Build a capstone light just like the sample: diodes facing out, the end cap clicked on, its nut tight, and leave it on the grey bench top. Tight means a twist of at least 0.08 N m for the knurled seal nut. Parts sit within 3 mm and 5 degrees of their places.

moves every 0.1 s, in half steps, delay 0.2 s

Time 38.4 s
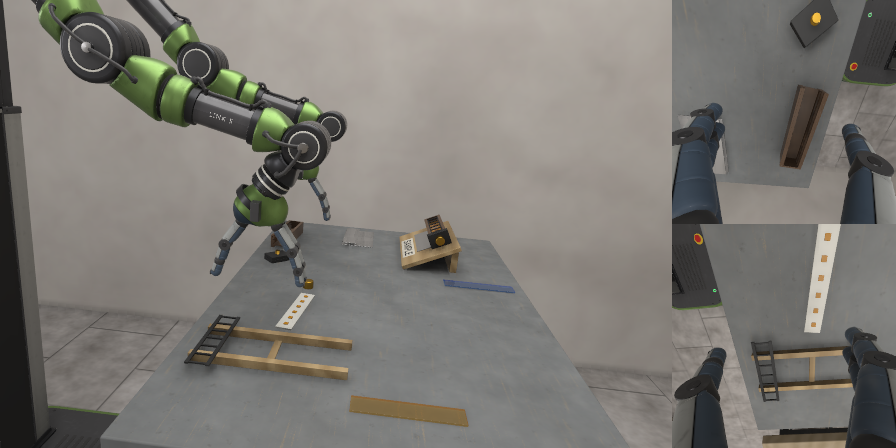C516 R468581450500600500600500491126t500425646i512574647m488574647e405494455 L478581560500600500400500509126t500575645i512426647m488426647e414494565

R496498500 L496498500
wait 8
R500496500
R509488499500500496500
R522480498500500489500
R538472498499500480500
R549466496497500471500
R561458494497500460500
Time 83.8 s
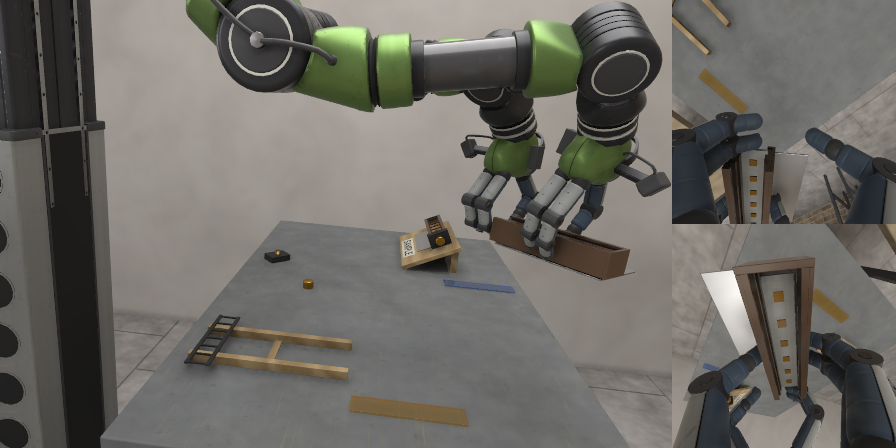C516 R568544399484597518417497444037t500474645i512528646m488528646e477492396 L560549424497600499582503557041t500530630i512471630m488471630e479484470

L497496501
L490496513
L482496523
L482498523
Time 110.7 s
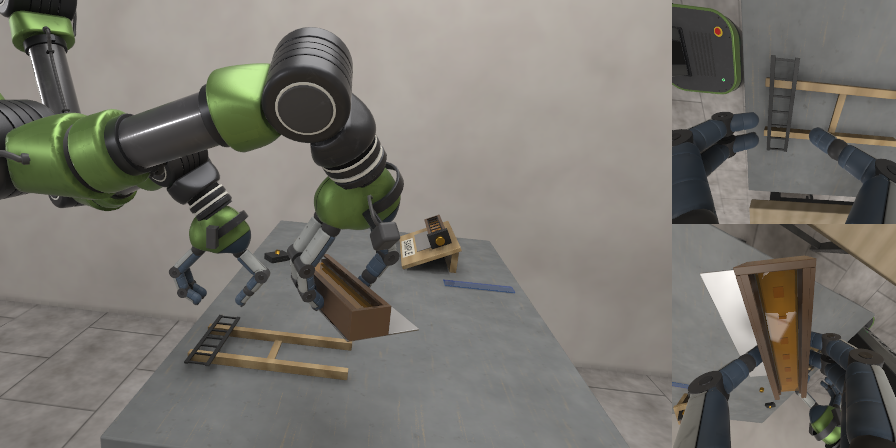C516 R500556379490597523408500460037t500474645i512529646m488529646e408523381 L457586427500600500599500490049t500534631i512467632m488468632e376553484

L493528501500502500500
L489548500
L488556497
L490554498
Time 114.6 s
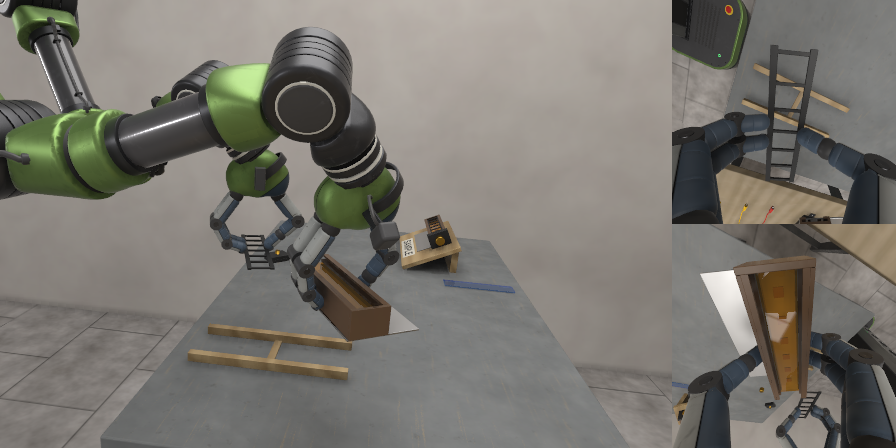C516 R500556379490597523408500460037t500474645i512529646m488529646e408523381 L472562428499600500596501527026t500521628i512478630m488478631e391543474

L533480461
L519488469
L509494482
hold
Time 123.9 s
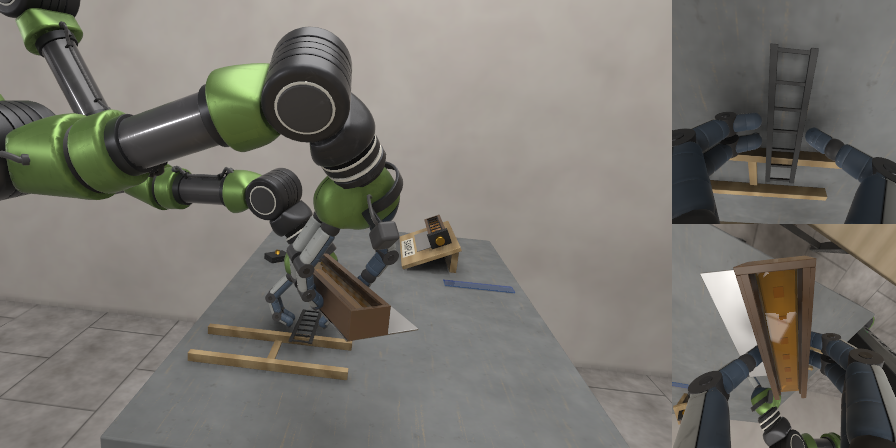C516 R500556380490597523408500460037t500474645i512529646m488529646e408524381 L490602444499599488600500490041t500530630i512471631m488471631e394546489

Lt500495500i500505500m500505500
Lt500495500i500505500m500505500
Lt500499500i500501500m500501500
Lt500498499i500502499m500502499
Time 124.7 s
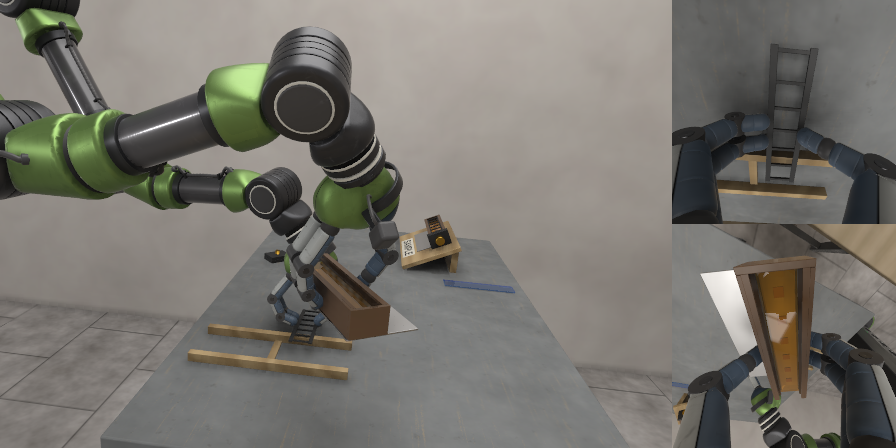C516 R500556380490597523408500460037t500474645i512529646m488529646e408524381 L490601444499599488600500490026t500521629i512478630m488478631e394546489

L497468503t500494497i500505498m500505498
L499462504
L497450501t500493497i500506498m500506498
L494434498
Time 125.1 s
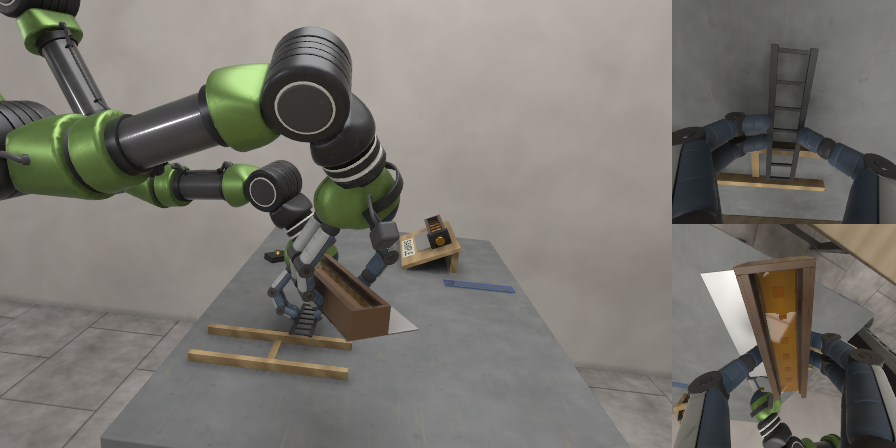C516 R500556380490597523408500460037t500474645i512529646m488529646e408524381 L490598444499599488600500490026t500522629i512478631m488478631e394546489

L486412492502492501500t500492496i500507497m500507497
L474390483504478500500
L463374468508462501500
L454366449513450501500
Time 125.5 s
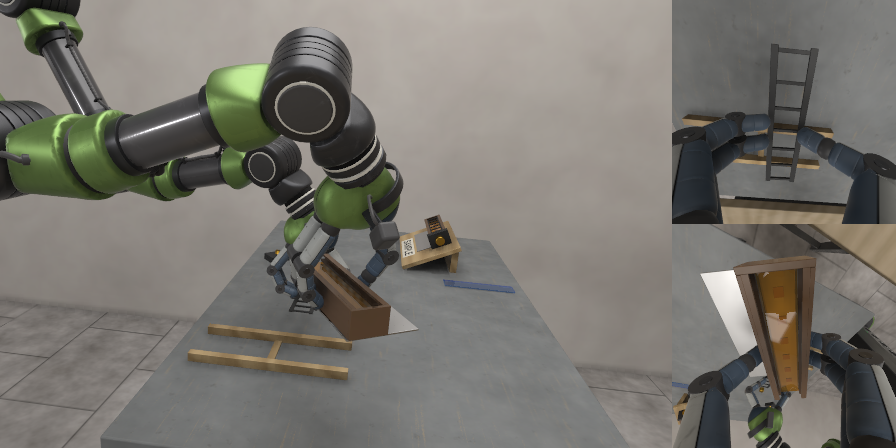C516 R500556380490597523408500460037t500474645i512529646m488529646e408524381 L490588444499599489600500491026t500522629i512478631m488478631e394546488

L455370430514444501500
L462384412514444501500
L477410407512452503500
L492438413508466501500
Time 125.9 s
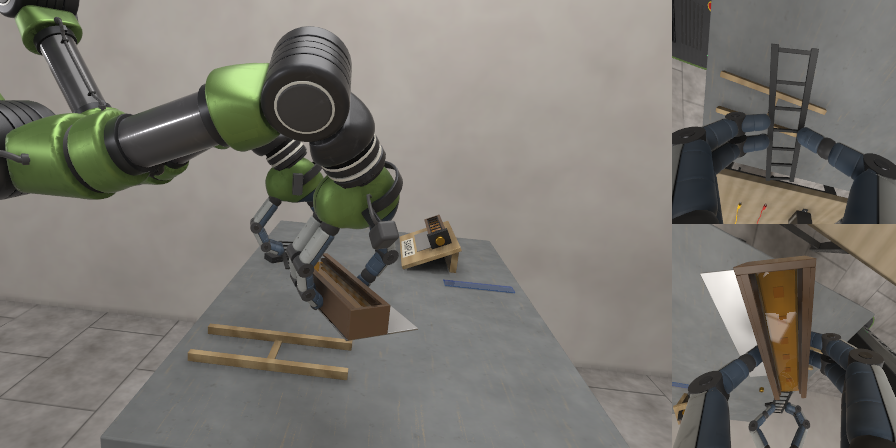C516 R500556380490597523408500460037t500474645i512529646m488529646e408524381 L482564435501600495598500521026t500522629i512479631m488479631e396542480

L502464430504480501500
L507482451502492501500
L507492471
hold
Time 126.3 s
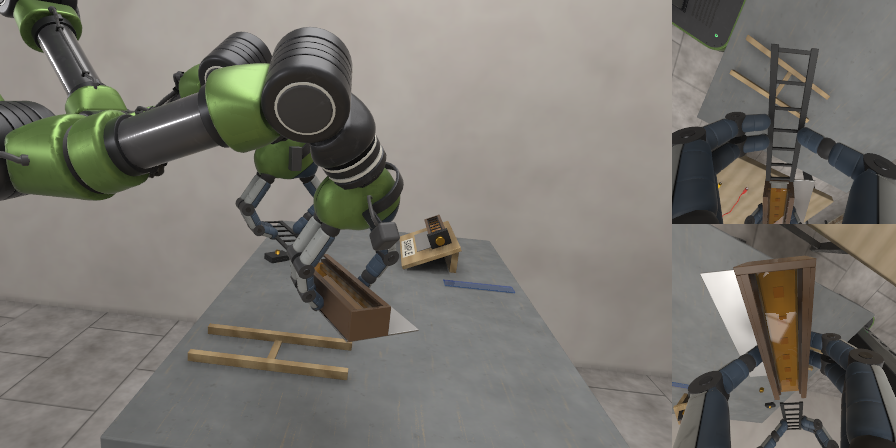C516 R500556379490597523408500460037t500474645i512529646m488529646e408524381 L481554420501600500592499540026t500522629i512479631m488479631e401530466

hold
hold
hold
L500498500501500498500
L504498495501500496500
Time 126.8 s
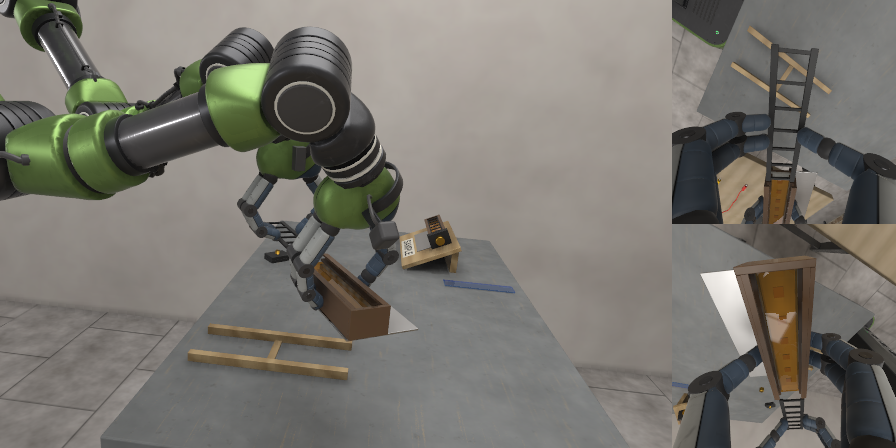C516 R500556380490597523408500460037t500474645i512529646m488529646e408524381 L482554417501600500592499540026t500522629i512479630m488479630e403527463

L505498493
L502498494
hold
hold
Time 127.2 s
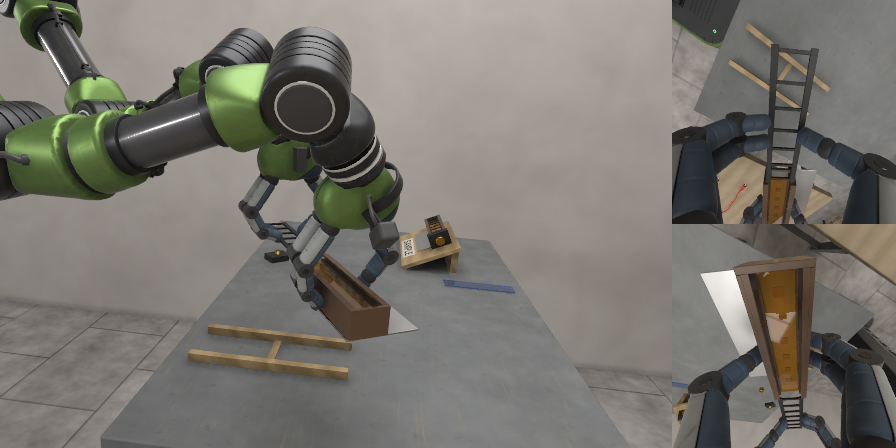C516 R500556379490597523408500460037t500474645i512529646m488529646e408524381 L483554416502600501592498540026t500522629i512479630m488479630e403526462

R497494503
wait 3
L497498501
L498498499501500498500
L498498499
L498498499
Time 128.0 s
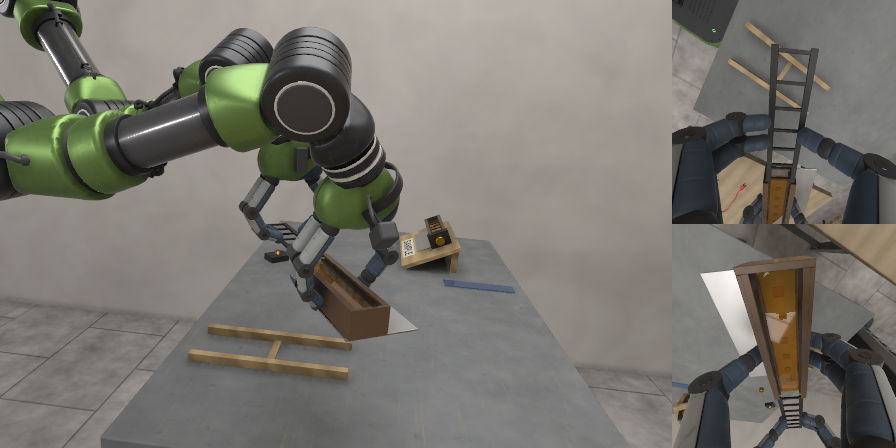C516 R500556380490597523408500460037t500474645i512529646m488529646e408524381 L484554416502600501592498540025t500521629i512479630m488479630e403526462

hold
L497500501
L498500499
L499498497
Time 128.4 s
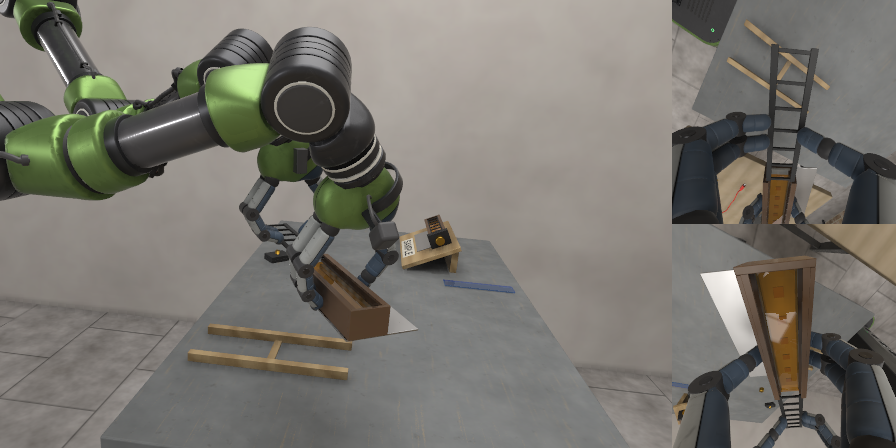C516 R500556379490597523408500460037t500474645i512529646m488529646e408524381 L484554415503600502592497540025t500521629i512479630m488479630e403525462

hold
hold
hold
hold
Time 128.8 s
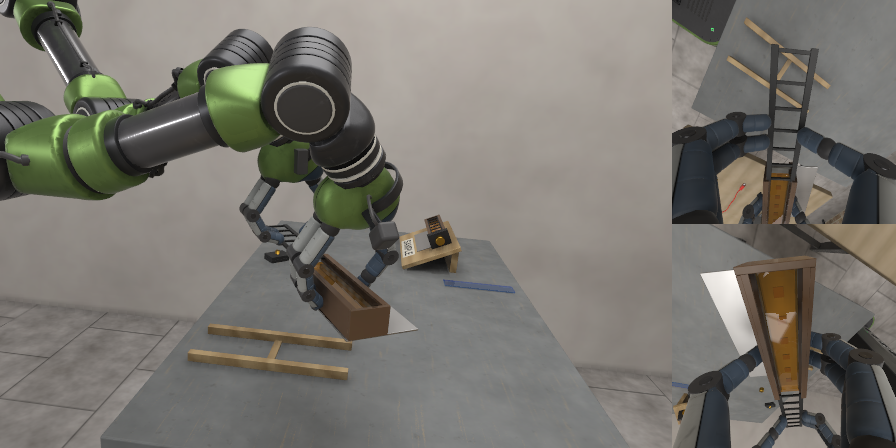C516 R500556379490597523408500460037t500474645i512529646m488529646e408524381 L484554415503600502592497540025t500521629i512479630m488479630e403525461

Lt500491495i500505498m500506498
hold
L496498505
hold
Rt500528489m500476493
hold
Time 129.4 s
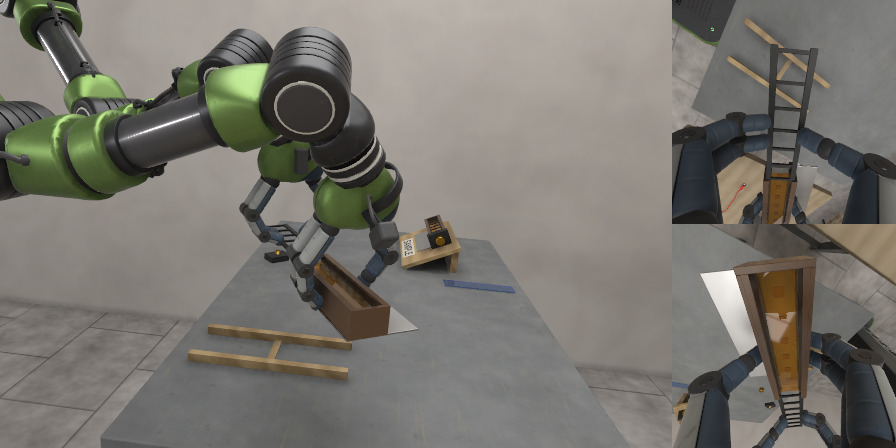C516 R500556380490597523408500460037t500474645i512529646m488529646e408524381 L484554415503600502592497540025t500521628i512479631m488479631e403525461

hold
L502498494
L506498485
L511498472
L514498465
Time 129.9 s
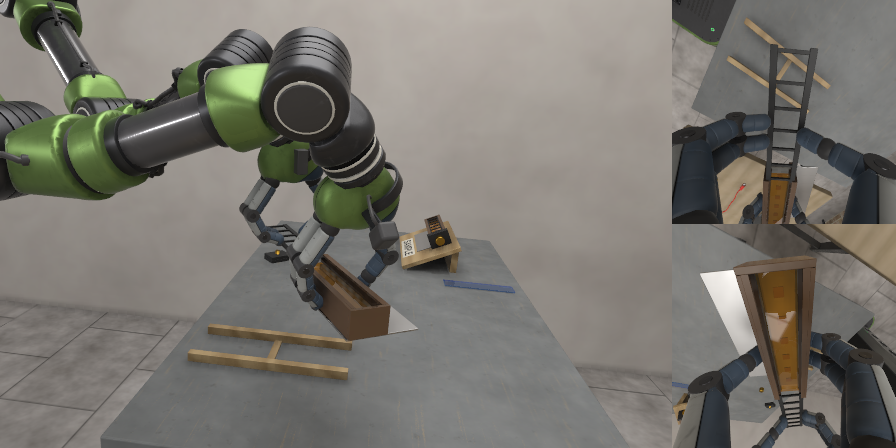C516 R500556379490597522408500460037t500474645i512529646m488529646e408524381 L484554414503600502592497540025t500521628i512479631m488479631e403525461

L516498461
L513498462
L510496470
L506496479t500494497i500505498m500505498
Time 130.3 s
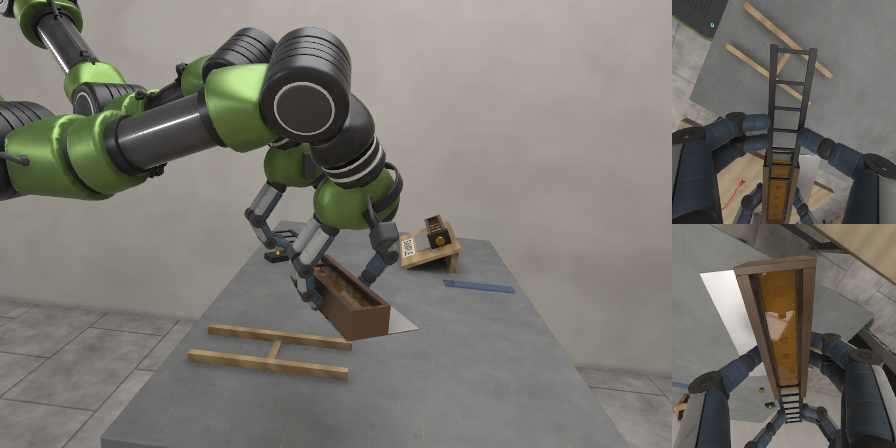C516 R500556379490597523408500460037t500474645i512529646m488529646e408524381 L487555408502600502592497540025t500521628i512479631m488479631e406519457

Lt500498499i500502499m500502499
Lt500501500i500499500m500499500
L496498505t500502500i500498500m500498500
L495498507t500504500i500496500m500496500
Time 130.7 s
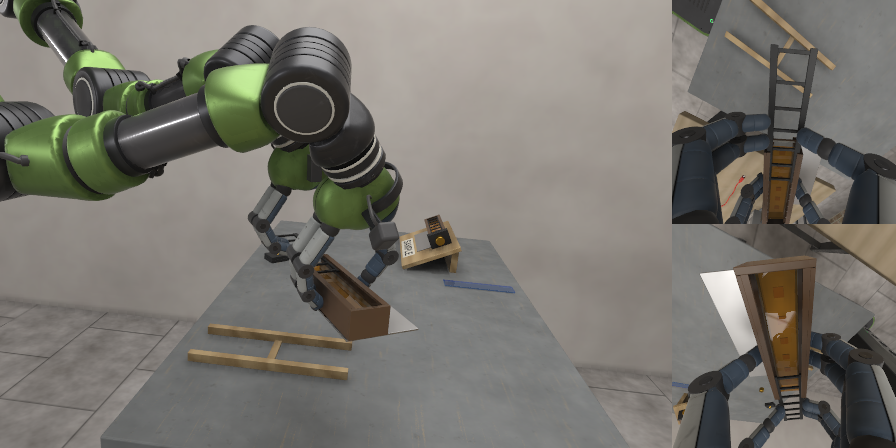C516 R500556379490597523408500460037t500474645i512529646m488529646e408524381 L489554404503600502592497540026t500521628i512479631m488479631e408513454

L494498509t500508500i500492500m500492500
Lt500510502i500490501m500490501
L497498507t500508502
L496498509t500505502
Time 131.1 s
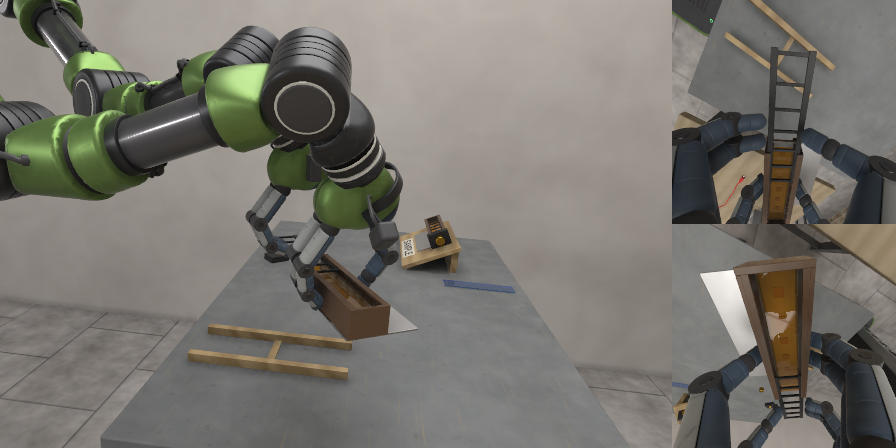C516 R500556380490597523408500460037t500474645i512529646m488529646e408524381 L488554404503600502592497540037t500527628i512473631m488473631e407514454

L488498523
L478498543
L467498571
L457498591t500501500
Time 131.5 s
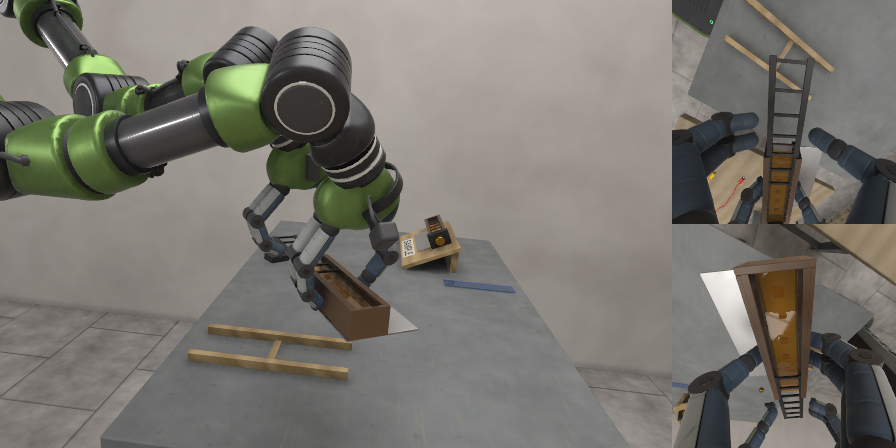C516 R500556379490597523408500460037t500474645i512529646m488529646e408524381 L488555406503600502592497540049t500533631i512467632m488467632e407516455

L454498598
L458498595
L481502579
L508506561
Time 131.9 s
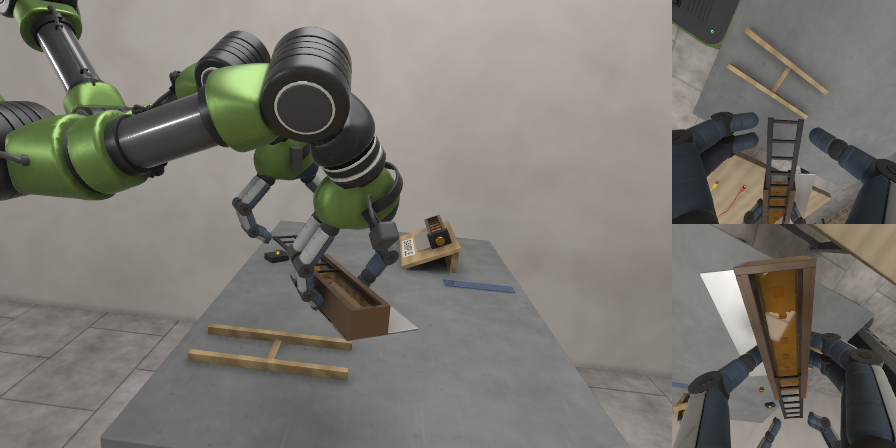C516 R500556380490597523408500460037t500474645i512529646m488529646e408524381 L481554421503600501592497540050t500534631i512467632m488467632e402529464

L531508540
L540508523
L537504500
L527500476
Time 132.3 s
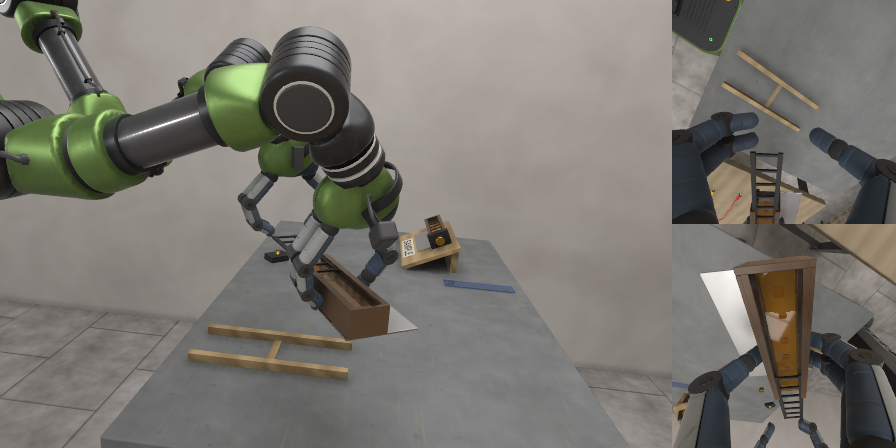C516 R500556380490597523408500460037t500474645i512529646m488529646e408524381 L483556430503600501592497540050t500534631i512467632m488467632e400534470

L524498449
L528496429
L533496418
L535496417
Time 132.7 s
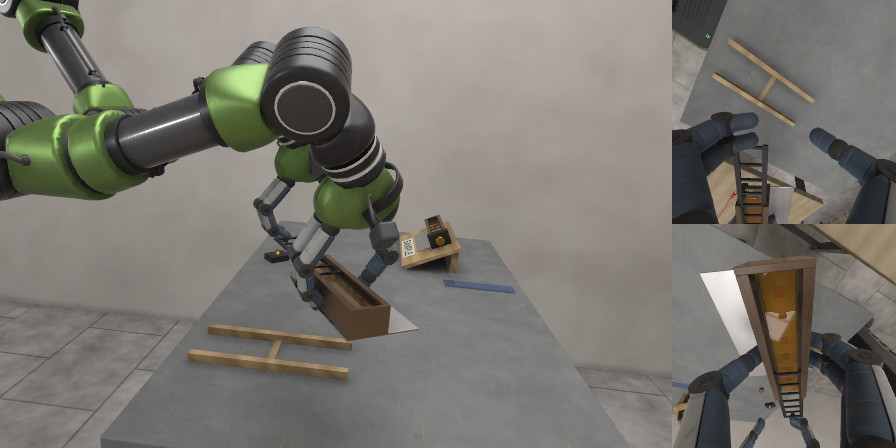C516 R500556380490597522408500460037t500474645i512529646m488529646e408524381 L489556425502600502592497540050t500534631i512467632m488467632e404529468

L532496426
L527496438
L518496455
L511496468
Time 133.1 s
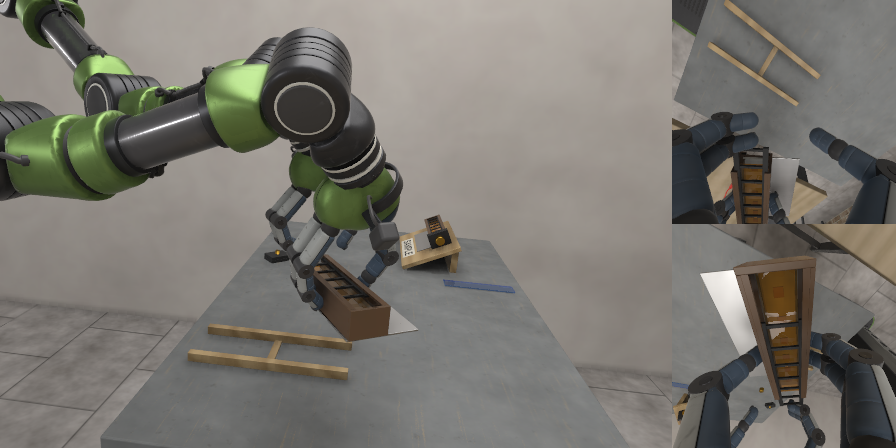C516 R500556379490597523408500460037t500474645i512529646m488529646e408524381 L495556411502600502592497540050t500534631i512467632m488467632e410515459

L505496483
L502496490
hold
L497498503
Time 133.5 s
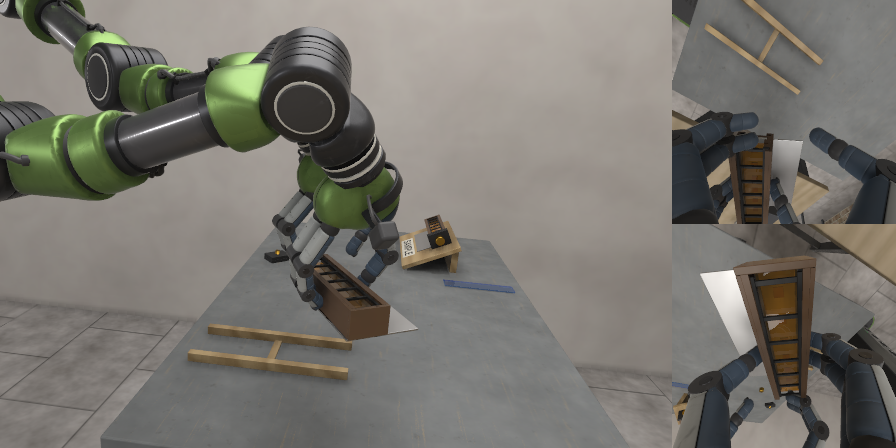C516 R500556379490597523408500460037t500474645i512529646m488529646e408524381 L498556405503600502592497540050t500534631i512467632m488467632e413504454

L490498513
L485498526
L485498526
hold
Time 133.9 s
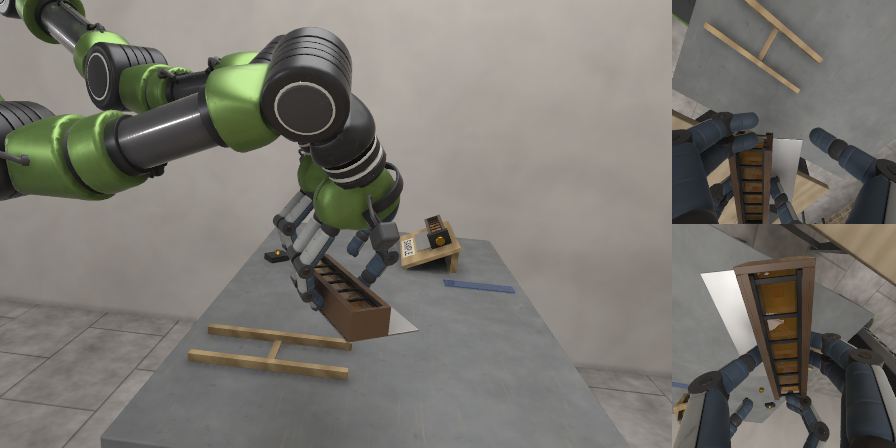C516 R500556379490597523409500460037t500474645i512529646m488529646e408524381 L497556405503600501592497540050t500534631i512467632m488467632e413504454

hold
hold
hold
Lt500500501m500500501
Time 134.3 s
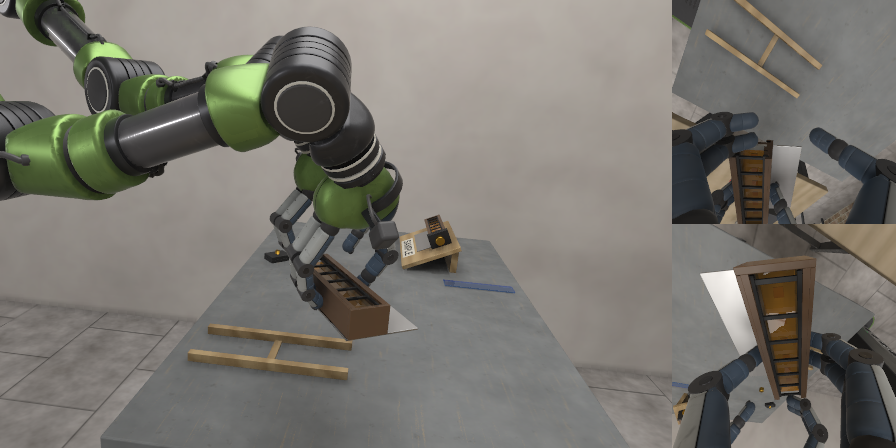C516 R500556380490597523408500460037t500474645i512529646m488529646e408524381 L496556408503600501592497540050t500534631i512467632m488467632e412509456

Lt500506505i500495505m500495505
Lt500519513i500482513m500482513
Lt500532514i500473515m500474514
Lt500531510i500470510m500470510
Lt500519504m500481504
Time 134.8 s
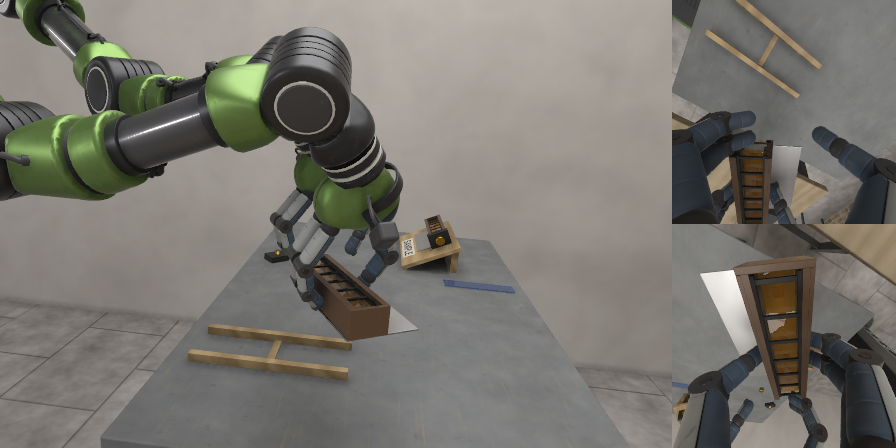C516 R500556380490597523408500460037t500474645i512529646m488529646e408524381 L496556408503600502592497540064t500541637i512460638m488460638e412509456

Lt500511499i500488500m500488500
Lt500505499i500493499m500494499
Li500496499
L496498505t500496500i500504500m500503500
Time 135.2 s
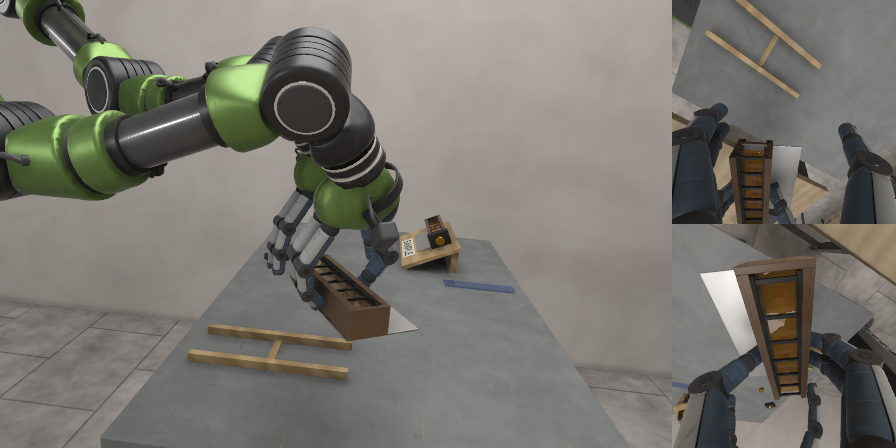C516 R500556379490597523408500460037t500474645i512529646m488529646e408524381 L496556408503600502592497540125t500572646i512430647m488430648e412509456

L492498514t500488500i500512500m500511500
L489498528i500512500m500511500
L483500547t500490499i500510499m500510499
L478502565500498500500t500490499i500510499m500510499
